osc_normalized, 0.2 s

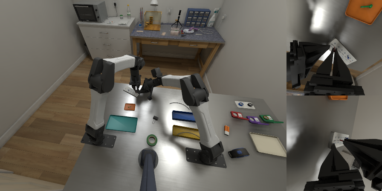R 436 124 21, 4 82 -57, -17 57 80, 0. L 422 146 50, 7 0 -100, -19 98 -2, 5. Camera -85 12 640, 62 10 -78, 15 -99 0

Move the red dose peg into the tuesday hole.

[0.000, 0.000, 0.000, 0.000, 0.000, 0.000, 1.00, 0.003, 0.055, -0.007, -0.009, -0.002, 0.005, 1.00]
